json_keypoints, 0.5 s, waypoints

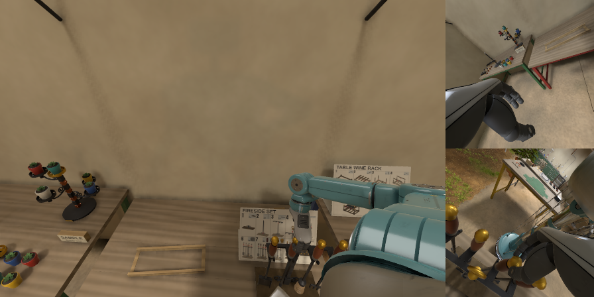R 191 -501 1079, 13 -14 -98, -66 73 -19, 20, tips 15 28 124, 21 64 126, 4 63 125. L 95 420 983, 0 0 -100, -100 0 0, 49, tips 15 -15 124, 21 -79 126, 4 -79 125. Base. Head -41 33. Camera 80 -58 1705, 64 -55 -54, -65 -76 0
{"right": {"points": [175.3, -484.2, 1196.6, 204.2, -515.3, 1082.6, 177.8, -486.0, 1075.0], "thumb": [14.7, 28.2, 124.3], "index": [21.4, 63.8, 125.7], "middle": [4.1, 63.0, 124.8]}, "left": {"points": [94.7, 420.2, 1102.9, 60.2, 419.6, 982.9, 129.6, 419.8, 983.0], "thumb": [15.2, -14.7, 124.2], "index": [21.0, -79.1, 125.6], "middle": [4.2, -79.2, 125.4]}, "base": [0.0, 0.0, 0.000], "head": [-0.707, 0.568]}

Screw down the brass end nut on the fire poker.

{"right": {"points": [197.8, -476.5, 1196.0, 188.2, -510.3, 1080.6, 195.2, -486.6, 1075.8], "thumb": [16.5, 39.6, 121.4], "index": [20.3, 55.3, 123.2], "middle": [4.1, 59.6, 123.9]}, "left": {"points": [94.8, 420.1, 1102.1, 60.2, 419.6, 982.1, 129.6, 419.9, 982.1], "thumb": [15.3, -14.2, 124.2], "index": [21.0, -79.2, 125.5], "middle": [4.2, -79.3, 125.3]}, "base": [-0.6, 0.1, 0.000], "head": [-0.706, 0.568]}
